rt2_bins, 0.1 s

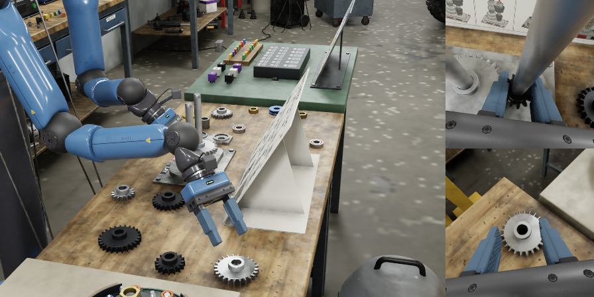R 681 -385 82, 57 -46 -68, -62 -78 0, 54. L 475 -6 73, 73 -4 -68, -5 -100 0, 33. Base. Camera 941 -1332 734, -25 87 -43, 96 26 -2

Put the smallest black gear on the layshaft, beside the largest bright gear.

0 131 126 124 128 128 128 108 128 128 127 128 128 128 125 128 128 128
